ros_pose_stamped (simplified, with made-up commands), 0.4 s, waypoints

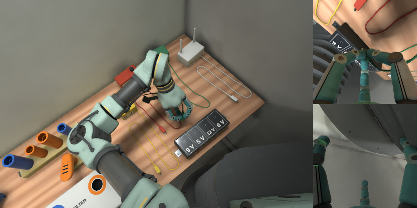R 46 -232 372, 12 0 -99, 94 32 11, 142, tips 0 -82 147, 71 41 147, -71 41 147. L 384 203 866, -34 -26 -90, 85 33 -42, 7, tips 0 14 145, 5 -3 144, -13 -8 146. Camera 130 240 1539, 42 7 -90, -9 -99 -11
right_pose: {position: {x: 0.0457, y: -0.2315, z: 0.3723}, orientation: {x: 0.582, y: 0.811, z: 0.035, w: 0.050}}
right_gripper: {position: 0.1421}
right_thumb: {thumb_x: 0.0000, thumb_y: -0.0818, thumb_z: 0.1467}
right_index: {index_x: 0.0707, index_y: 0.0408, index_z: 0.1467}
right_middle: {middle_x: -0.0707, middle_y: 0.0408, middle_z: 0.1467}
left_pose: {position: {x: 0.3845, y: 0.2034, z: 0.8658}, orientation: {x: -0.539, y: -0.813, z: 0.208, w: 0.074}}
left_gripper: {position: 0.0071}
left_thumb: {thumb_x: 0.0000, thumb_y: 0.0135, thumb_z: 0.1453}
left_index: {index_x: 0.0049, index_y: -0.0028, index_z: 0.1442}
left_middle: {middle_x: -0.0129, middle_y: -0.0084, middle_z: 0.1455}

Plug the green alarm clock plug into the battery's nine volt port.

right_pose: {position: {x: 0.0455, y: -0.2314, z: 0.3722}, orientation: {x: 0.583, y: 0.810, z: 0.035, w: 0.050}}
left_pose: {position: {x: 0.3406, y: 0.2090, z: 0.8837}, orientation: {x: -0.721, y: -0.657, z: 0.211, w: -0.062}}
left_gripper: {position: 0.0000}
left_thumb: {thumb_x: -0.0010, thumb_y: 0.0045, thumb_z: 0.1403}
left_index: {index_x: -0.0001, index_y: 0.0002, index_z: 0.1412}
left_middle: {middle_x: -0.0019, middle_y: 0.0018, middle_z: 0.1385}
